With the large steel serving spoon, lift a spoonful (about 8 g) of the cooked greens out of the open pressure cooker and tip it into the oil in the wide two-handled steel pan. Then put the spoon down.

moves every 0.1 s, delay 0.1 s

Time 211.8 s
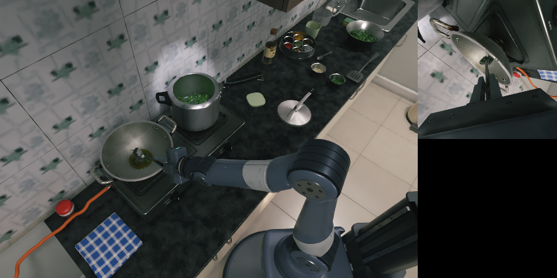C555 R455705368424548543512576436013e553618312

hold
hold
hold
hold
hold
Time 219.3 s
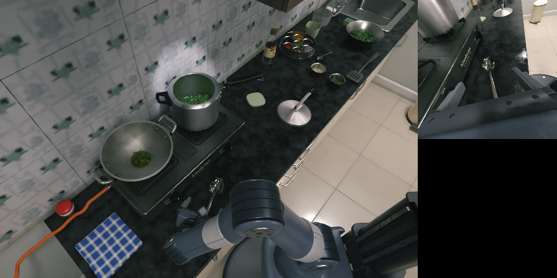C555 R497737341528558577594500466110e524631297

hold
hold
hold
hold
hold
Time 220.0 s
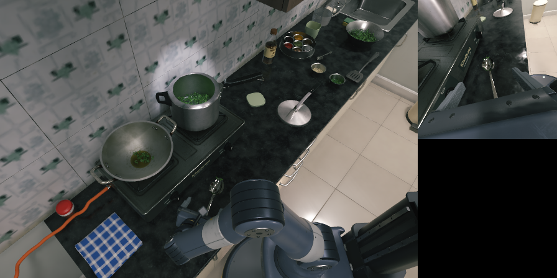C555 R497737341528558577594500466110e524631297

done
